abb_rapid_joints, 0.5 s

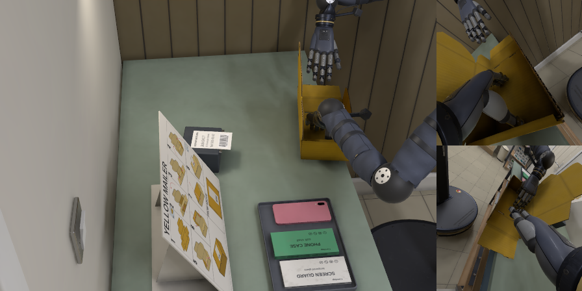R joints 32 59 -44 95 99 -73 -76, 444 -284 880, 0 0 -100, -6 100 0, 30, tips 56 104 74, 27 143 97, 4 153 102, -17 145 98, -40 123 85. L joints 37 32 -68 103 57 -53 -19, 417 9 816, 1 -2 -100, -22 97 -2, 96, tips 15 10 123, 21 -105 124, 4 -107 125, -12 -107 122, -28 -105 102. Torso joints 755. Base. Camera 419 1451 2017, 17 -74 -65, -98 -21 -1
T_ROB_R: MoveAbsJ [32.0,59.0,-43.6,94.6,99.3,-73.5,-75.5], vmax, fine, tool0;
T_ROB_R: g_MoveTo 29.7;
T_ROB_R: Set_thumb [55.6,103.7,74.3];
T_ROB_R: Set_index [27.0,143.4,96.8];
T_ROB_R: Set_middle [4.4,153.2,102.5];
T_ROB_R: Set_ring [-17.5,144.6,98.0];
T_ROB_R: Set_little [-39.5,122.8,85.4];
T_ROB_L: MoveAbsJ [36.6,32.1,-67.7,102.7,57.1,-52.7,-19.3], vmax, fine, tool0;
T_ROB_L: g_MoveTo 96.0;
T_ROB_L: Set_thumb [15.1,10.3,123.1];
T_ROB_L: Set_index [20.8,-105.4,123.9];
T_ROB_L: Set_middle [3.8,-107.1,125.2];
T_ROB_L: Set_ring [-12.5,-107.1,121.8];
T_ROB_L: Set_little [-28.3,-105.0,101.9];
Set_torso [754.9];
Set_base [0.0,0.0,0.0];

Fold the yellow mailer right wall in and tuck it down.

T_ROB_R: MoveAbsJ [33.1,54.4,-45.4,94.0,95.5,-72.3,-72.5], vmax, fine, tool0;
T_ROB_R: g_MoveTo 29.5;
T_ROB_R: Set_thumb [55.0,104.4,74.4];
T_ROB_R: Set_index [27.1,143.4,96.4];
T_ROB_R: Set_middle [4.4,153.3,102.4];
T_ROB_R: Set_ring [-17.6,144.7,97.8];
T_ROB_R: Set_little [-39.5,122.9,85.3];
T_ROB_L: MoveAbsJ [34.4,42.5,-66.0,107.1,63.6,-49.9,-25.5], vmax, fine, tool0;
T_ROB_L: g_MoveTo 95.6;
T_ROB_L: Set_thumb [15.1,14.3,122.1];
T_ROB_L: Set_middle [4.0,-105.4,125.1];
T_ROB_L: Set_ring [-12.5,-107.0,121.9];
T_ROB_L: Set_little [-28.3,-105.0,102.0];
Set_base [0.2,0.0,0.0];
